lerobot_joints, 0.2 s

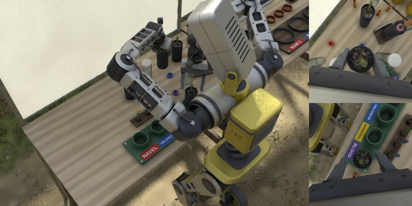R joints 110 35 -106 127 -60 59 -49, 261 -29 154, -28 33 -90, 77 64 0, 74. L joints 118 15 -113 91 -63 51 2, 479 -52 205, 19 -39 -90, -91 -42 -1, 57. Torso joints 417. Base. Camera -386 707 1261, 49 -39 -78, -65 -76 -3
{"right_j1.pos": 110.4, "right_j2.pos": 35.4, "right_j3.pos": -106.1, "right_j4.pos": 127.3, "right_j5.pos": -59.6, "right_j6.pos": 58.7, "right_j7.pos": -49.2, "right_grip.pos": 68, "left_j1.pos": 118.1, "left_j2.pos": 15.0, "left_j3.pos": -112.9, "left_j4.pos": 90.6, "left_j5.pos": -63.5, "left_j6.pos": 50.7, "left_j7.pos": 2.0, "left_grip.pos": 52, "t1.pos": 416.6, "forward.pos": 0.0, "left.pos": 0.0, "turn_left.pos": 0.0}

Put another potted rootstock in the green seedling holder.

{"right_j1.pos": 112.4, "right_j2.pos": 36.2, "right_j3.pos": -104.1, "right_j4.pos": 126.6, "right_j5.pos": -56.4, "right_j6.pos": 60.9, "right_j7.pos": -49.0, "right_grip.pos": 68, "left_j1.pos": 120.0, "left_j2.pos": 25.0, "left_j3.pos": -110.5, "left_j4.pos": 101.1, "left_j5.pos": -62.1, "left_j6.pos": 53.3, "left_j7.pos": -6.0, "left_grip.pos": 49, "t1.pos": 417.6, "forward.pos": -0.2, "left.pos": 0.0, "turn_left.pos": 0.0}
